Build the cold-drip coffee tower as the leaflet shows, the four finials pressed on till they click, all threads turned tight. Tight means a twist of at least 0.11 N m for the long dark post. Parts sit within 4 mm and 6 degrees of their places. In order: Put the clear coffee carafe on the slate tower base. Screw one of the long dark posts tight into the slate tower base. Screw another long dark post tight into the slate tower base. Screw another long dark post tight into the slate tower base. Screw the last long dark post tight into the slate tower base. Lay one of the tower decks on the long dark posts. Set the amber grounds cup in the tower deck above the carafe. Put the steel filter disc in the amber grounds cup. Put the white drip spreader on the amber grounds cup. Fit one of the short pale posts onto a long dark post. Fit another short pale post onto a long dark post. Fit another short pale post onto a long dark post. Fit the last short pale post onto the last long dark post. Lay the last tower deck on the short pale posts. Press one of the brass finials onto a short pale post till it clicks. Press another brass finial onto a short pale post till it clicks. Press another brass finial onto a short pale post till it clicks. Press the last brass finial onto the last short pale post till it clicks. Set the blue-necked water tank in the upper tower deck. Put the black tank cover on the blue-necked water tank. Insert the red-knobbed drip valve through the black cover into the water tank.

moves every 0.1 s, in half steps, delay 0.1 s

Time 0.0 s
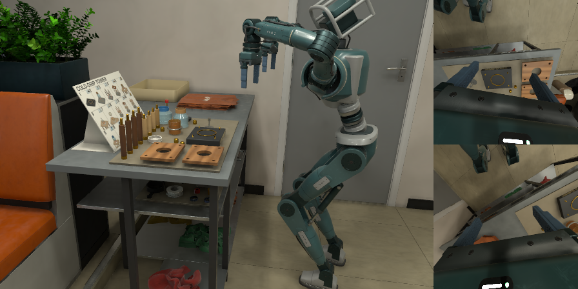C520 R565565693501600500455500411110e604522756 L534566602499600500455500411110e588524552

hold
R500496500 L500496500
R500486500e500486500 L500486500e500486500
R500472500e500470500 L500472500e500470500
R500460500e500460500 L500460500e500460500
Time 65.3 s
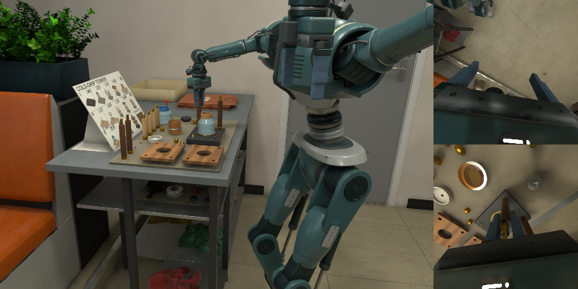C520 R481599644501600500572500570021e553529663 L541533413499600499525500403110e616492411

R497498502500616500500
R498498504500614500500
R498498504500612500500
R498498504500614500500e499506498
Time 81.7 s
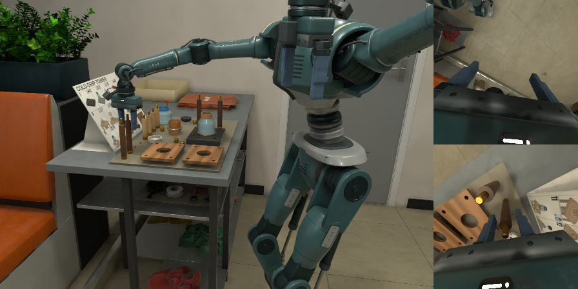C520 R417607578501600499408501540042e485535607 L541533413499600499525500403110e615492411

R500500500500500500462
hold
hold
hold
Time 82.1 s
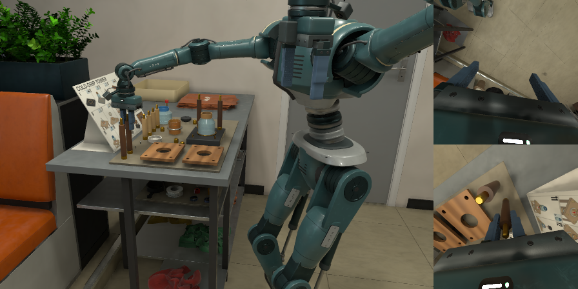C520 R417607578501600499408501540021e485535607 L541533413499600499525500403110e615492411

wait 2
R500480500
R503460500500498500500
R517450505500488500500
R538450513500474500500
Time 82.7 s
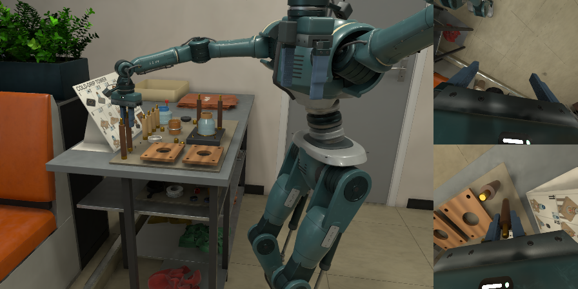C520 R417603578501600499408501539021e485533608 L541533413499600499525500403110e615492411

R567464523500452500500
R593482531502434499500
R610492538500424497500
R616494540500418497500
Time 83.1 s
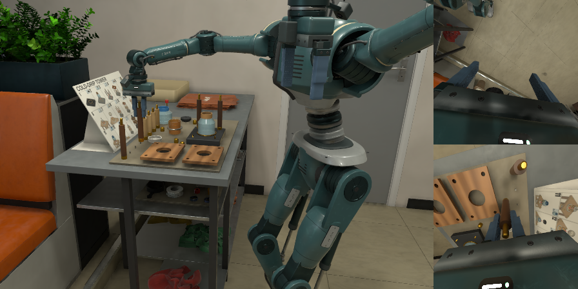C520 R431595583500600500400500506021e493528626 L541533413499600500525500403110e615492411

R618496539500414497500
R620496538500414497500
R618496539500416497500
R619496541500416497500
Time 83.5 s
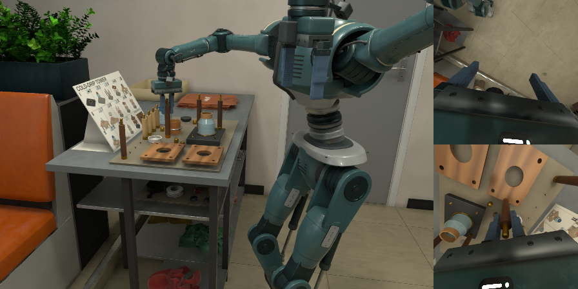C520 R456594592500600501416500445021e509527645 L541533413499600500525500403110e615492411

R619498541500416497500
R618498539500414497500
R613498536500418497500
R603500533500426497500
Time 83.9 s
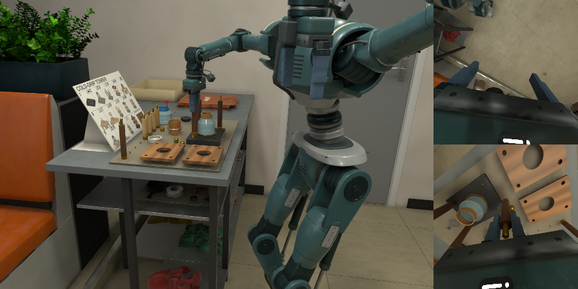C520 R482593601500600501466501406021e531527658 L541533413499600500525500403110e615492411

R577508526502444499500e583504518 Le500500500
R549516517500464500500
R525514508499482498500
hold
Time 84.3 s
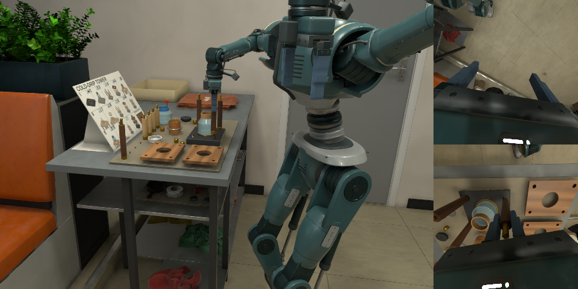C520 R500594607499600501509501400021e549528662 L541533413499600499525500403110e615492411

hold
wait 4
R500500503
R497502505
R495504507
